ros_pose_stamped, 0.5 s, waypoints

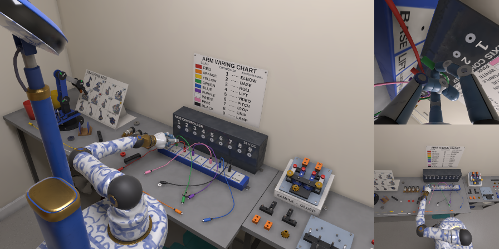R 646 280 894, 90 -25 -37, 36 -9 93, 14, tips 0 28 101, 8 0 143, -9 1 143. Base. Camera -380 -597 1841, 67 52 -53, 62 -79 1
pose: {position: {x: 0.6458, y: 0.2804, z: 0.8937}, orientation: {x: 0.656, y: 0.503, z: 0.337, w: 0.450}}
gripper: {position: 0.0143}
thumb: {thumb_x: 0.0000, thumb_y: 0.0285, thumb_z: 0.1011}
index: {index_x: 0.0082, index_y: 0.0003, index_z: 0.1432}
middle: {middle_x: -0.0087, middle_y: 0.0012, middle_z: 0.1434}
base: {forward: 0.0000, left: 0.0000, turn_left: 0.000}

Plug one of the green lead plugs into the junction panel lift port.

pose: {position: {x: 0.6448, y: 0.2787, z: 0.8778}, orientation: {x: 0.656, y: 0.502, z: 0.337, w: 0.450}}
gripper: {position: 0.0000}
thumb: {thumb_x: 0.0000, thumb_y: 0.0283, thumb_z: 0.1005}
index: {index_x: -0.0039, index_y: -0.0006, index_z: 0.1367}
middle: {middle_x: 0.0036, middle_y: -0.0005, middle_z: 0.1370}
